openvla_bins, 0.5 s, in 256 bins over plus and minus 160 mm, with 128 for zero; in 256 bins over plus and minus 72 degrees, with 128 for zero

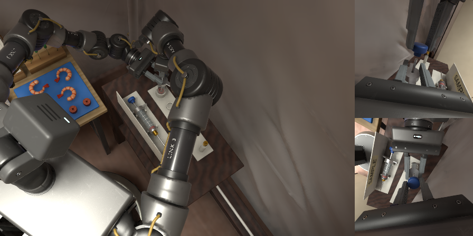R -50 -174 1180, -11 36 93, 26 -89 37, 30. L -55 -152 1235, 82 58 -2, -54 76 -35, 30. Base. Camera 1248, 10 -35 -93

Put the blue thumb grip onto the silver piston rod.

128 129 130 128 128 128 0 128 128 128 128 128 128 69 128 128 128
